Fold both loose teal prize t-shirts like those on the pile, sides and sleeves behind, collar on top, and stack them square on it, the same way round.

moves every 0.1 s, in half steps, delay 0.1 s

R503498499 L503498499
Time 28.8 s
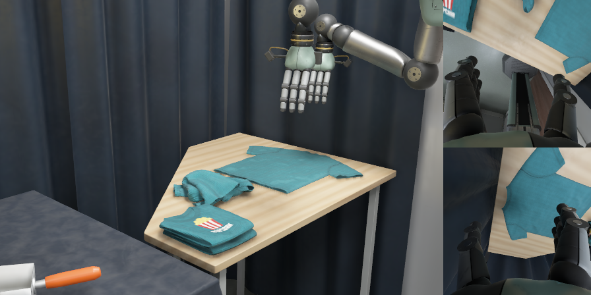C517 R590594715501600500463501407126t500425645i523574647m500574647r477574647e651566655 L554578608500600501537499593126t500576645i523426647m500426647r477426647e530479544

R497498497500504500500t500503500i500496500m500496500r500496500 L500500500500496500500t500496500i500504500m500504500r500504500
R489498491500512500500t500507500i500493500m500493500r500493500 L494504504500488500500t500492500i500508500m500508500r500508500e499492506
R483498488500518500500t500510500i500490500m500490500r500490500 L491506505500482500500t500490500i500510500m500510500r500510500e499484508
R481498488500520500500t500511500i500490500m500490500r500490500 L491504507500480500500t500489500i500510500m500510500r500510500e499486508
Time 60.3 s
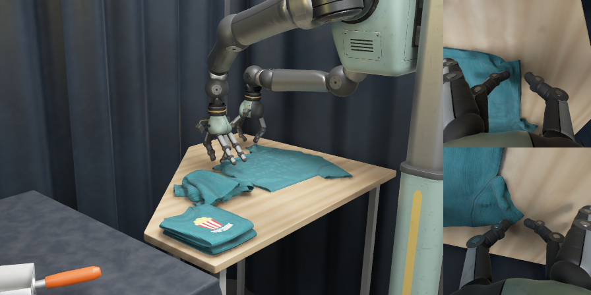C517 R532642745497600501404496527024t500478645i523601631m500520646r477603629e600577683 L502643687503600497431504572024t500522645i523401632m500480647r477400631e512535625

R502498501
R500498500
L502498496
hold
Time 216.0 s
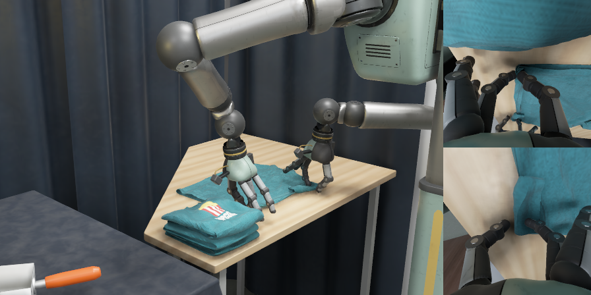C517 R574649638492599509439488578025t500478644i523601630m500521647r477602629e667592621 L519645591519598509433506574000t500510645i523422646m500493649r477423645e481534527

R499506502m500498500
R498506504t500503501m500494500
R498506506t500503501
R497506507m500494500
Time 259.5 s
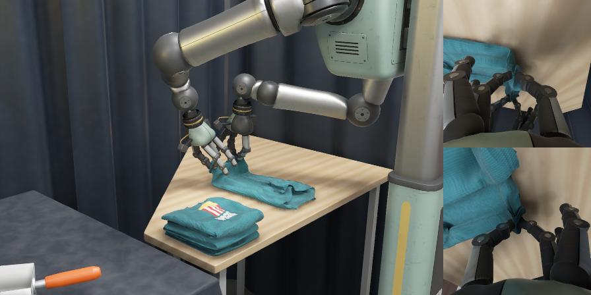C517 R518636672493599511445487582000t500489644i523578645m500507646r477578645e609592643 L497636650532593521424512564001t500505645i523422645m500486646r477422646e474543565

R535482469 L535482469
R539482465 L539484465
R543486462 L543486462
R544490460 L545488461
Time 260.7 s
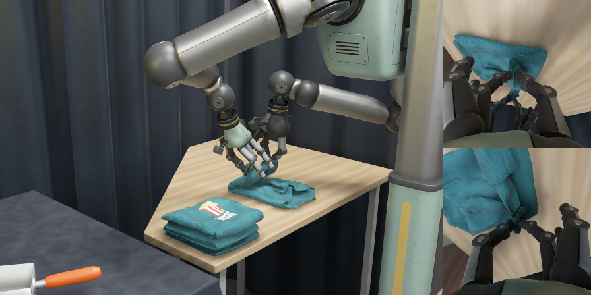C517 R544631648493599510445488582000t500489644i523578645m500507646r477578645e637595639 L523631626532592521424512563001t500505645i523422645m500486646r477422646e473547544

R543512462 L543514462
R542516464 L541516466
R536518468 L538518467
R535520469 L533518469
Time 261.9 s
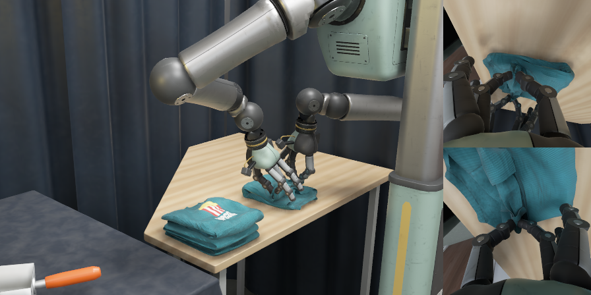C517 R561640633493599510445488582000t500489644i523578645m500507646r477578645e652591645 L539640611532592521424512563001t500505645i523422645m500486646r477422646e476553536

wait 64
Rt500520489i500504498m500468478r500503499 Lt500492495i500496499m500516493r500496498
Rt500505496i500513493m500489492r500512494 Lt500505499i500489494m500505497r500487493
Rt500490500i500517490m500510499r500518489 Lt500517500i500482490m500494500r500483490
Rt500487501i500520487m500516500r500517489 Lt500519500i500483489m500490500r500486491
Rt500485502i500512491m500519502r500513491 Lt500518500i500487491m500488501r500488491
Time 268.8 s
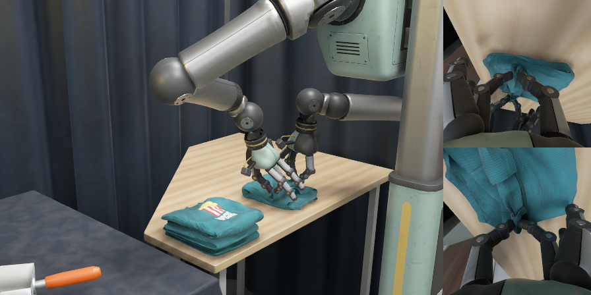C517 R561640633493599510445488582006t500486643i523591638m500509644r477591638e652591645 L539640611532592521424512563010t500513644i523409638m500485646r477409639e476553536

Rt500491502i500509493m500512502r500508494 Lt500510501i500491493m500494501r500490492
Rt500496501m500504501r500505496 Lt500504500
hold
hold
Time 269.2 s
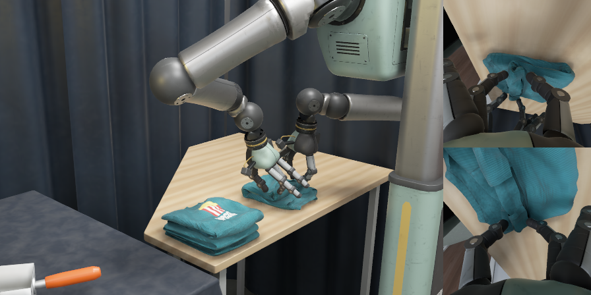C517 R561640633493599510445488582031t500475645i523602630m500524647r477601631e652591645 L539640611532592521424512563031t500525645i523398630m500477647r477399631e476553536

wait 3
R504500495 L506500496
R511500490 L513500490
R518502484 L518502484
R522504479 L524504480
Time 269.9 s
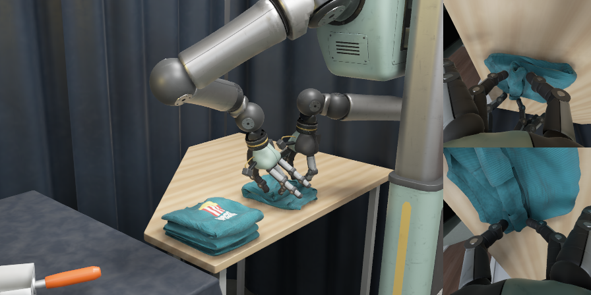C517 R562640631493599510445488582031t500475645i523603629m500523647r477603629e653591646 L540641609532592521424512563030t500525645i523398630m500477647r477398630e477553535

R526506474 L528506475
R531506470 L531506474
R530502472 L533502475
R526496474 L529496478
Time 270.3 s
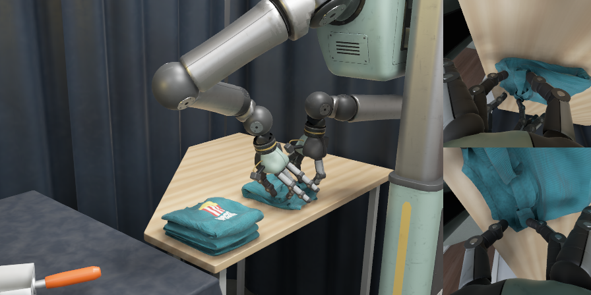C517 R567642626493599510445488582031t500475645i523603629m500523647r477603629e655589650 L546642605532592521424512563031t500525645i523398630m500477647r477398630e478555532

R519484482 L521484483
R510470491 L510470491
R498464504 L497464503
R487466516 L484466513e484476517
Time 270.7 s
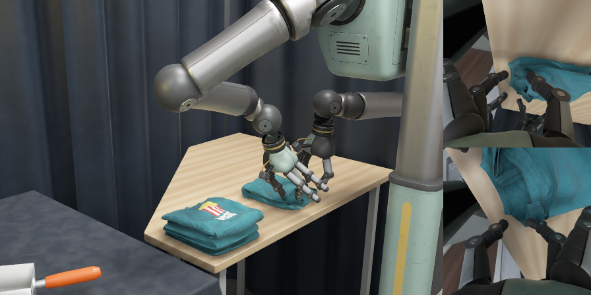C517 R570637623493599510445488582031t500475645i523603629m500523647r477603629e656588652 L550638601532592521424512563031t500525645i523398630m500477647r477398630e478554531

R476474525 L473472521
R470478528 L472478525
R471486527498498499500 L473488523
R474494526497496497500 L474494524499502502500
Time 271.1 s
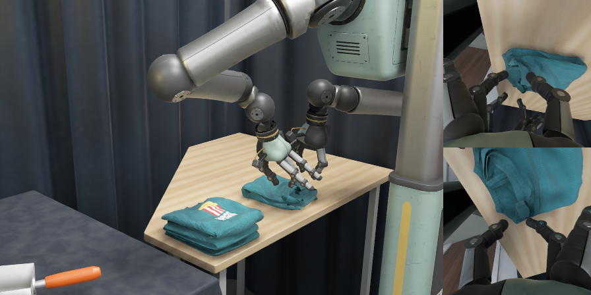C517 R566632627493599510445488582031t500475645i523603629m500523647r477603629e654590648 L545633605532592521424512563031t500525645i523398630m500477647r477398630e475550534

R475500526497496497500 L475498522
R475500528497496497500 L474498524
R473498527496494498500 L474498524
R474498526496494498500 L475500522
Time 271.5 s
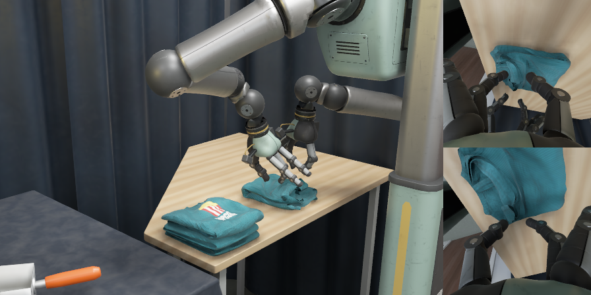C517 R559632634496600506441493581031t500475645i523603629m500523647r477603629e648593639 L538632611532593520424512564031t500525645i523398630m500477647r477398630e474548537

R473498527495494496500 L474500524499502502500
R472500529495494496500 L474500524
R472500529497494497500 L474498526
R472500529497494497500 L474498526
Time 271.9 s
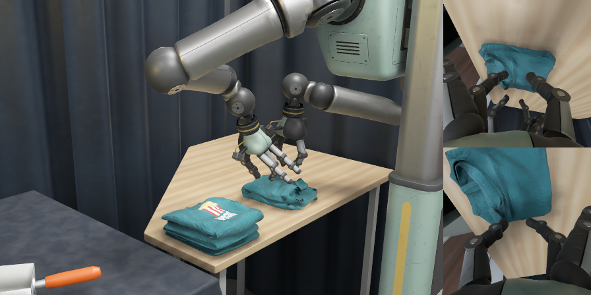C517 R553632639498600502438497578031t500475645i523603629m500523647r477603629e642594634 L533632616531593519425512565031t500525645i523398630m500477647r477398630e473548540

R470500528495494496500 L474500524500502500500
R470500528494494498500 L474500524
R472500529496496498500 L476500525499502502500
R475500526497496497500 L477500523
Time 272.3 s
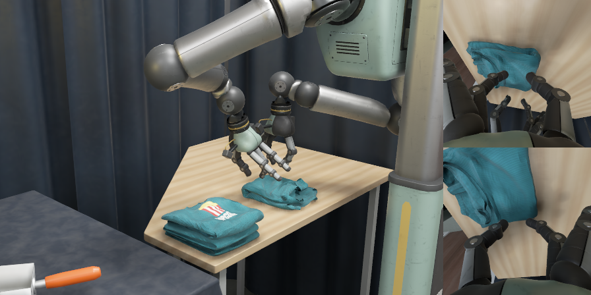C517 R546632647501600498434502575031t500475645i523603629m500523647r477603629e630595631 L526632622532593519425512566031t500525645i523398630m500477647r477398630e473546544

R480500522497496497500 L480500520
R484500517498496499500 L487500516
R492498509 L494498508
R498498504 L499498502
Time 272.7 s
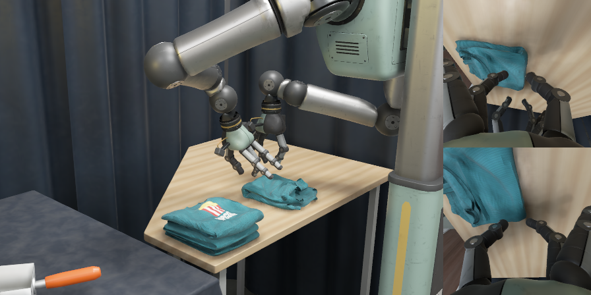C517 R541633651503600496432505573031t500475645i523603629m500523647r477603629e624595631 L522633626531593518426512566031t500525645i523398630m500477647r477398630e473546547

hold
hold
R502508501500496500500 L503508499
R504518502498492499500 L501518498
